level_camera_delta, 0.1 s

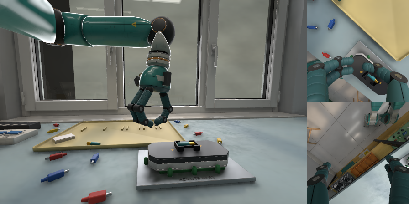R 369 -56 -29, 0 100 0, -83 0 56, 126, tips 0 -75 146, 12 74 147, -12 74 147. L -4 91 301, -10 99 -10, 72 14 68, 17, tips 0 18 129, 12 -17 130, -12 -17 130. Base. Head 34 6. Camera 179, 0 10 100, 100 0 0

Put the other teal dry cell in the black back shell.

R500499500500500500500 L482499519503531496499t500500500i500500500m500500500 B500500500
